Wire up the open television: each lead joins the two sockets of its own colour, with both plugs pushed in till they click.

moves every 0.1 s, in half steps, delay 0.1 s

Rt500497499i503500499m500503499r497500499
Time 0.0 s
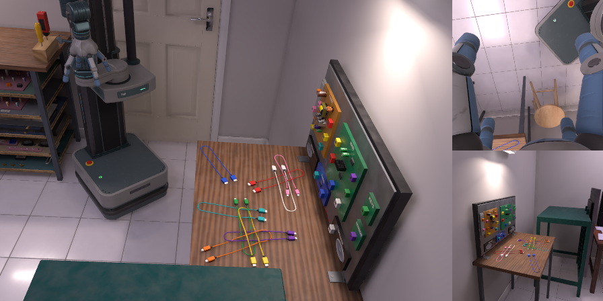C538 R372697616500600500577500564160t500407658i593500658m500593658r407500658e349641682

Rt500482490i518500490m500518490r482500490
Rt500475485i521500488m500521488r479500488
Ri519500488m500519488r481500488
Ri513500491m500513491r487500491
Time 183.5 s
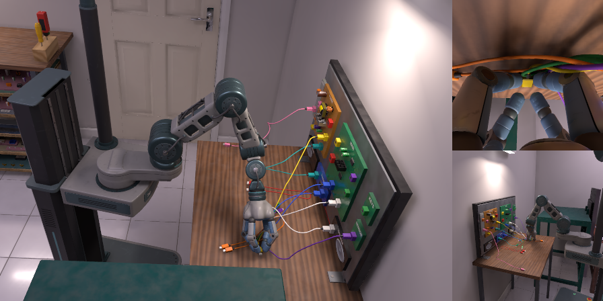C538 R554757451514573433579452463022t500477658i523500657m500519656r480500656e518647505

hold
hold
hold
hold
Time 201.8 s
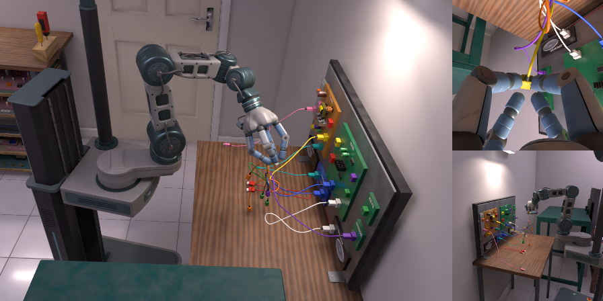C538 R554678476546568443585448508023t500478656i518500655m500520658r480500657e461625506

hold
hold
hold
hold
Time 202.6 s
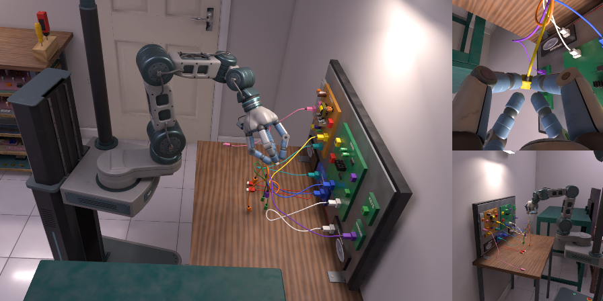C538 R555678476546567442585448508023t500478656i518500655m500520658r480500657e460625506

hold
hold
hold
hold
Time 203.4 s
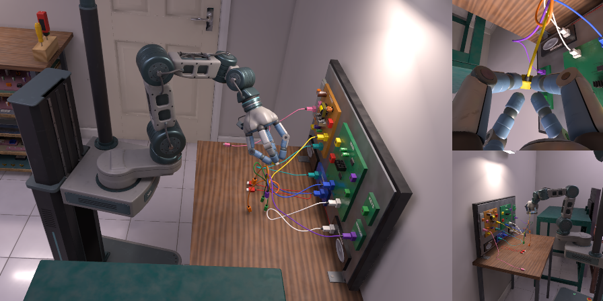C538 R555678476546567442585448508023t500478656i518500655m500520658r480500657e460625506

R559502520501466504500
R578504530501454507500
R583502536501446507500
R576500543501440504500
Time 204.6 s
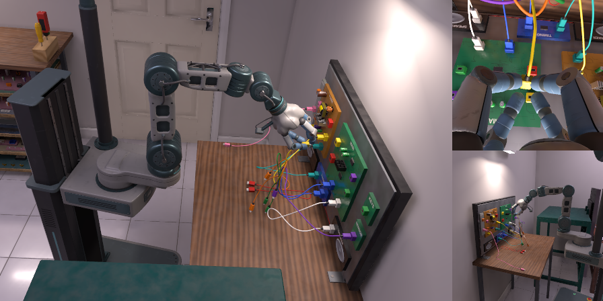C538 R585679502570572504543454578023t500478656i518500655m500520658r480500657e469625492

R559500503
R534498500
hold
hold
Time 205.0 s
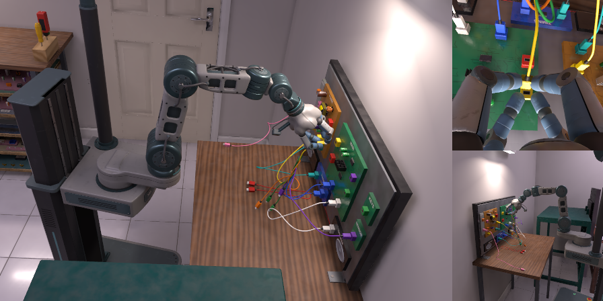C538 R597679504569572507539454580023t500478656i518500655m500520658r480500657e481626493

hold
R500500500
hold
hold
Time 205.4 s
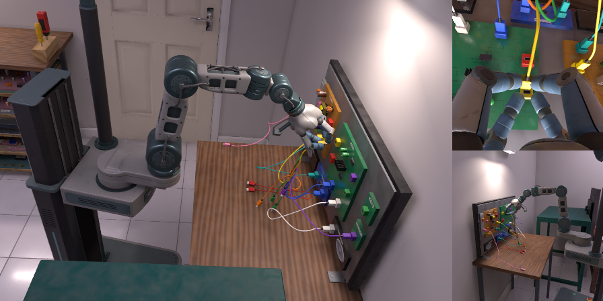C538 R598679504570572507539454580023t500478656i518500655m500520658r480500657e481626493

hold
hold
hold
hold
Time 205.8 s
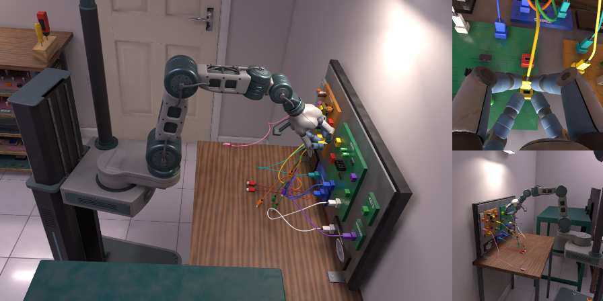C538 R598679504570571507539454580023t500478656i518500655m500520658r480500657e481626493

hold
hold
hold
hold
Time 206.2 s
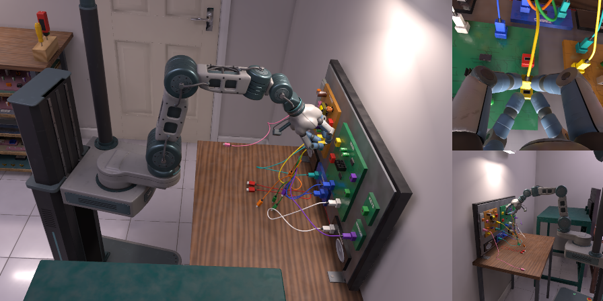C538 R598679504570571507539454580023t500478656i518500655m500520658r480500657e481626493

R513500507499498499500
R527498513494498497500
R531500511
R527500507
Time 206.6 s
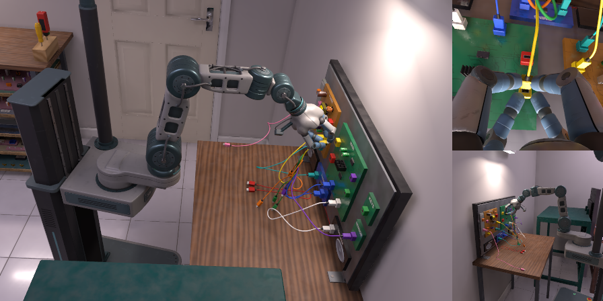C538 R599679505570571507538455580023t500478656i518500655m500520658r480500657e483627494

R517500500
R510498499
R507498501
R507500501r498500501
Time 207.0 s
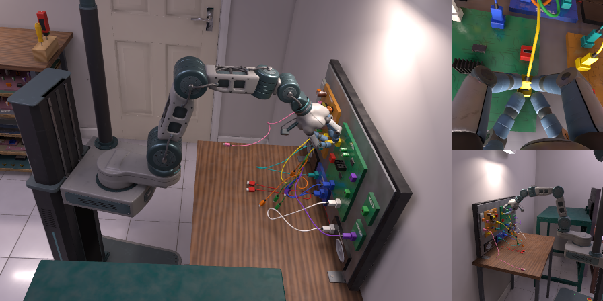C538 R604679506570571506538456581023t500478656i518500655m500520658r481500657e487628495

R507500501r497500502
R507500501i455500459r495500503
R508498500i459500463r493500504
R508498500t500537477i460500465r491500505
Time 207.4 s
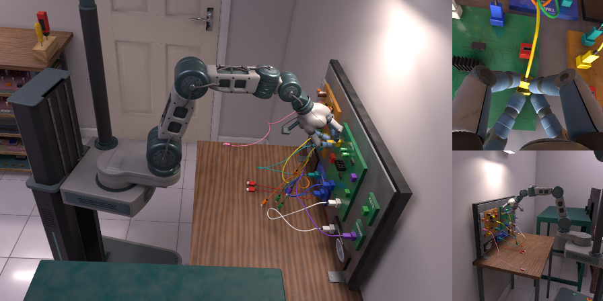C538 R605678506570571506538456581026t500475658i514500654m500520658r482500657e488628495

R511494500i461500465r489500505
R513492501
R511494500r502500498
R513494499r507500496
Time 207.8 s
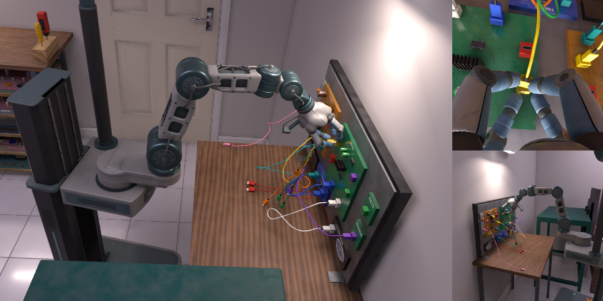C538 R605678507570572506539456581026t500476658i514500654m500520658r474500661e489628496

R516496499r508500496
R520498500r505500497
R523498500
R525500500
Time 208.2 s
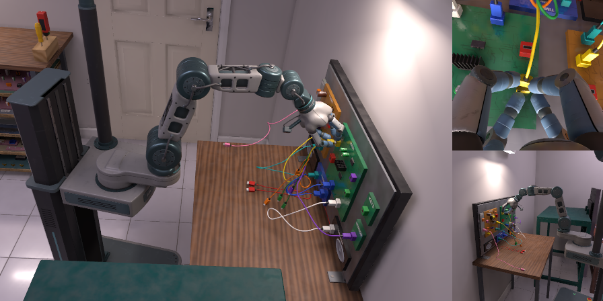C538 R606678507569572506539457581026t500476658i514500654m500520658r481500657e490628496

R527502499
R524504499
R525506497
hold
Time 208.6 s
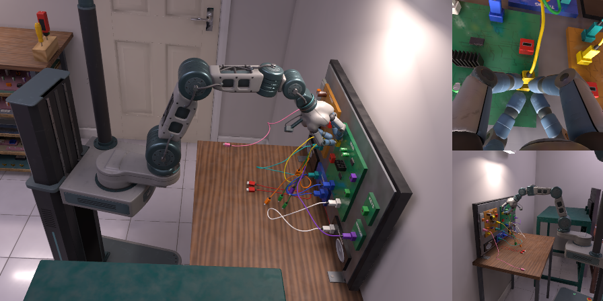C538 R607677507569572506539456581022t500479656i515500654m500520658r483500656e491629496

hold
hold
hold
hold
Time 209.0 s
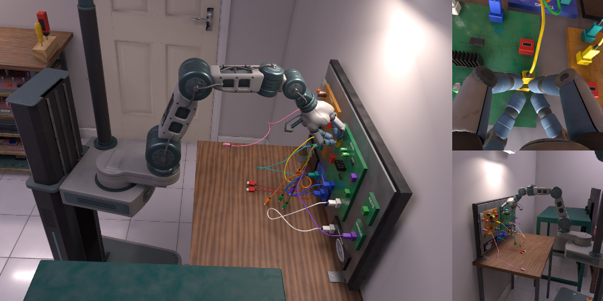C538 R607677507569572506539456581022t500479656i515500654m500520658r483500656e491629496

hold
R511504497
R499502499
R484502499
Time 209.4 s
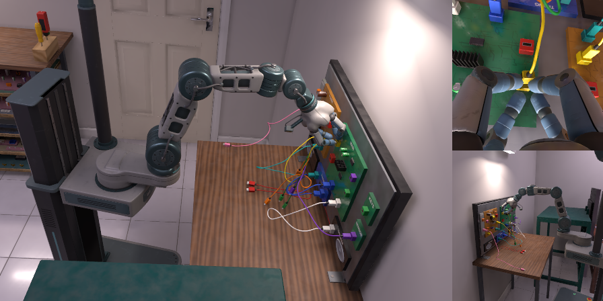C538 R607677507569572506539456581022t500479656i515500654m500520658r483500656e491629496

R470504496
R459510490
R460514483
R476512487
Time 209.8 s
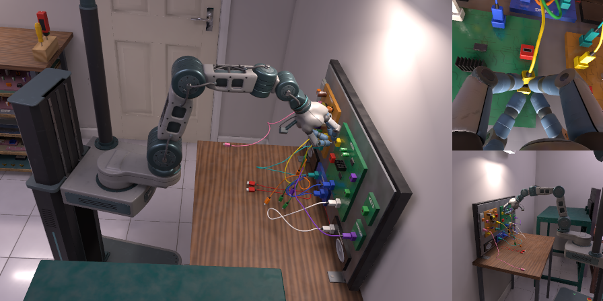C538 R602678506571571506538456581022t500479656i515500655m500520658r483500656e484627494

hold
hold
R500500500
hold
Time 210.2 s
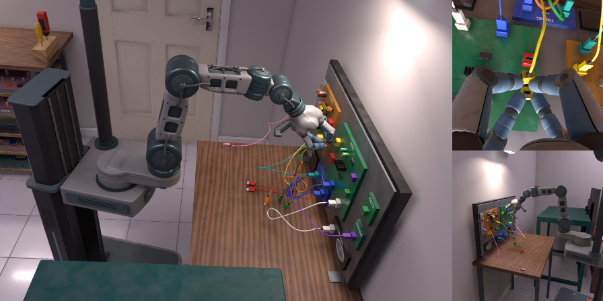C538 R599680504571571506538456581022t500479656i515500655m500520658r483500656e481626493

hold
hold
hold
hold
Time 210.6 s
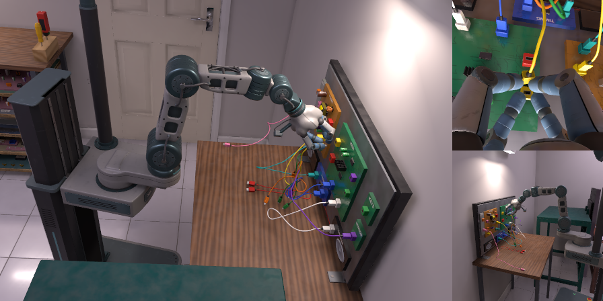C538 R599680504570571506538456581022t500479656i515500655m500520658r483500656e481626493

hold
hold
hold
R501498499503500500500
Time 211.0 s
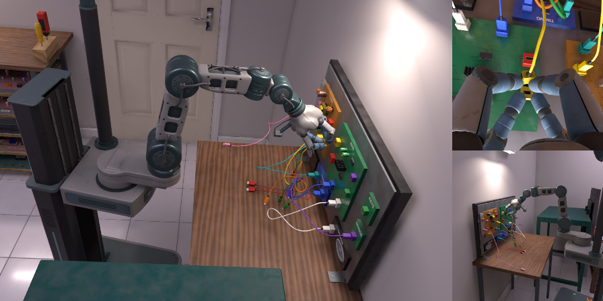C538 R599680504570571506538456581022t500479656i515500655m500520658r483500656e481626493

R504496499507498501500
R508496500514496503500
R513494501521492504500
R514494500525492503500
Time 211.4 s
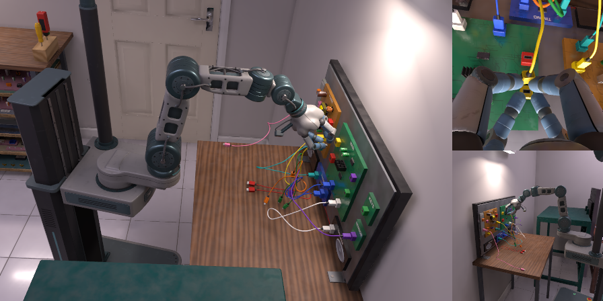C538 R599679504570571510537452579022t500479656i515500655m500520658r483500656e483627492

R513494499524492501500
R508494500518494501500
R506494500513496501500
hold
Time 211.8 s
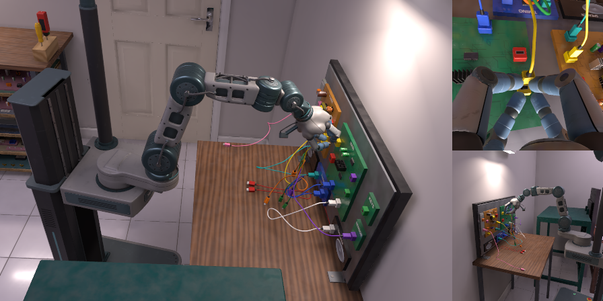C538 R602678505568570524535441573022t500479656i515500655m500520658r483500656e487628486

hold
hold
hold
hold
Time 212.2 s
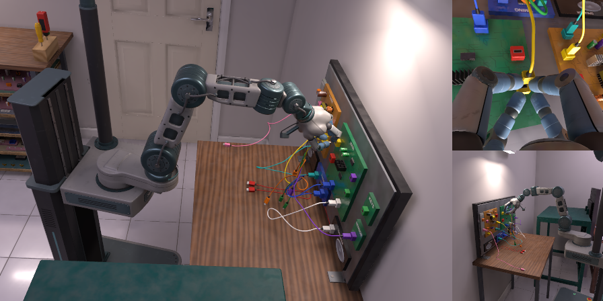C538 R602678505567569527534439571022t500479656i515500655m500520658r483500656e488628485

hold
hold
Rm500496500r507500501
hold
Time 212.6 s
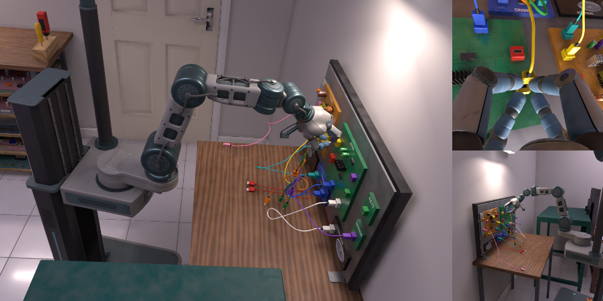C538 R602678505567569527534439571022t500479656i515500655m500520658r483500656e488628485

Rr505500502
hold
hold
hold
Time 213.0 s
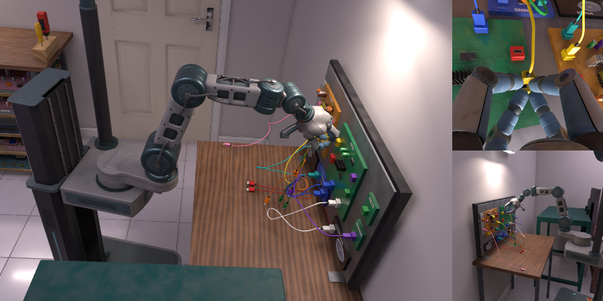C538 R602678505567569527534439571018t500479656i515500655m500516658r488500658e488628485

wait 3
R506498500
R511496503
R513496501
R511498500
R510498499
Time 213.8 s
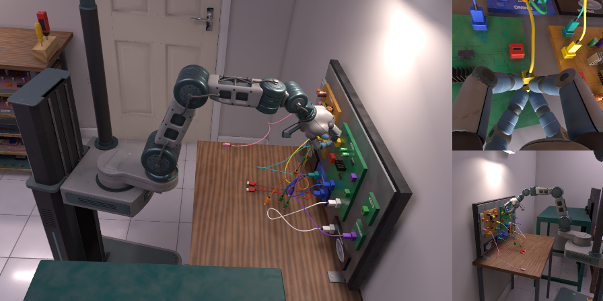C538 R604677505567569527534439571018t500479656i515500655m500516658r489500658e490629485

R508500500
R507500501
R508500500r499500500
R508500500r497500500
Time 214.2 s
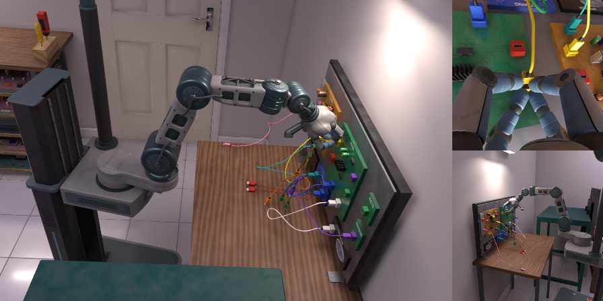C538 R606677505567569527534439571018t500479656i515500655m500516658r490500657e491630485

R508500500r494500501
R510500501r491500503
R511500500r488500505
R514500500r485500507
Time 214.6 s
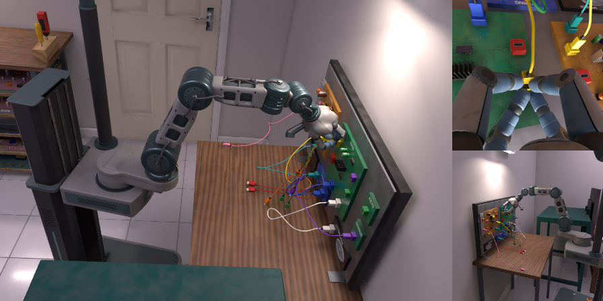C538 R607677505567569527534439571018t500479656i515500655m500516658r492500655e493630485

R516500501
R516500501501500499500
Rr493500505
hold
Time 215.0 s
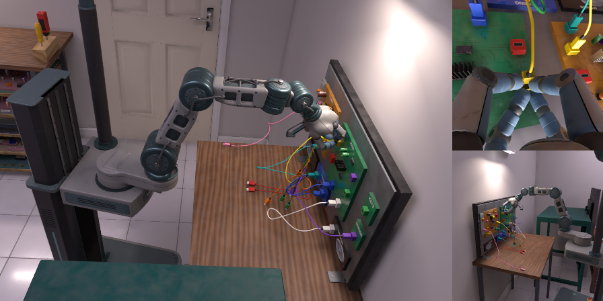C538 R607677505566570528535439571018t500479656i516500655m500516658r492500655e494631485

Rr491500506
Rr488500507
Rr482500508
Rr477500509
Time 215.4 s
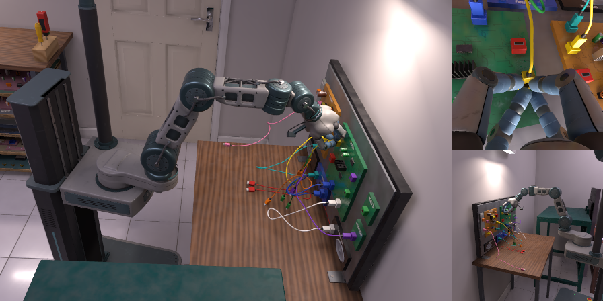C538 R607677505566570528535439571018t500480656i516500655m500516658r495500654e494631485

hold
hold
hold
hold
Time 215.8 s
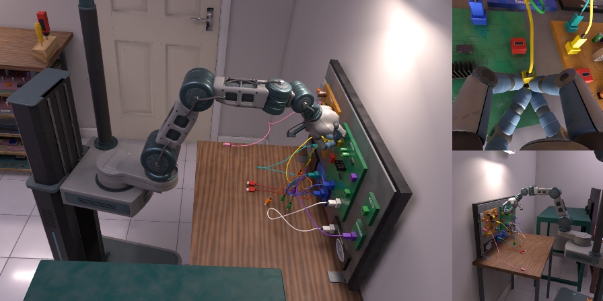C538 R607677505566570528535439571018t500480656i516500655m500516658r494500654e494631485

hold
hold
hold
Rr488500503
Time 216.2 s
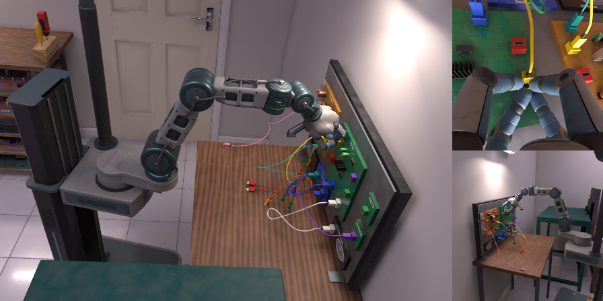C538 R607677505566570528535439571018t500480656i516500655m500516658r494500654e494631485

Rr490500500
hold
Rr489500502
Rr492500503
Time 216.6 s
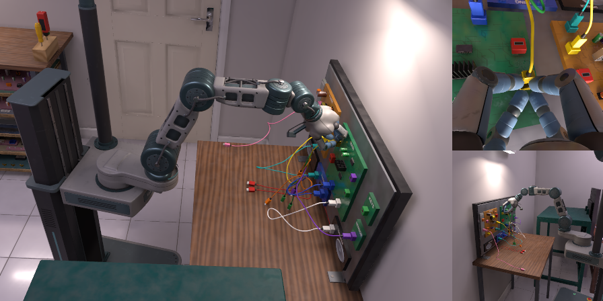C538 R608677505566570528535439571018t500480656i516500655m500516658r487500654e494631485

Rr496500503
hold
Rr499500503
Rr497500503
Rr496500504
R511502503r493500504
Rr491500504
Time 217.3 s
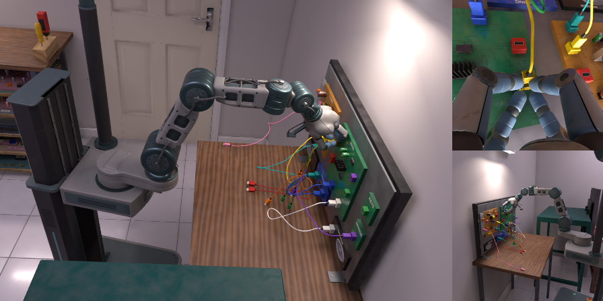C538 R608677505566570528535439571018t500480656i516500655m500516658r485500658e494631485

Rr489500503
R514502503
R516500501
R520500500
R523500500
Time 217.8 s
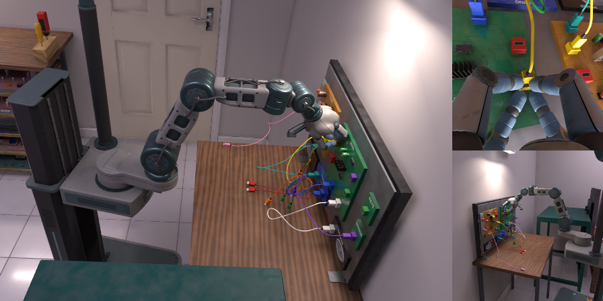C538 R608677505566570528535439571018t500480656i516500655m500516658r484500657e495631485

R524500501
R524500501r496500501
R524500501r492500503
R524500501r488500505
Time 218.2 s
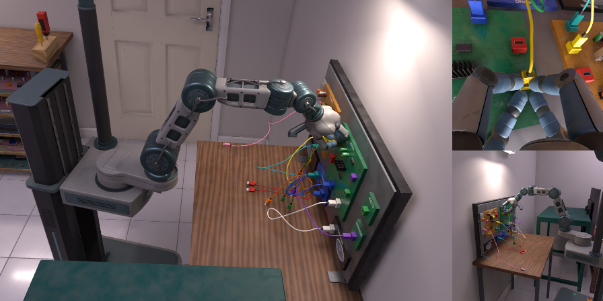C538 R608677505565570528535439571017t500480656i516500655m500516658r487500655e496632485

R524500501r482500507
Rr478500508
Rm500502501r477500508
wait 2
R511500500t500518491i476500484m500501500r497500501
R500500500t500499500i499500500m500499500r501500500
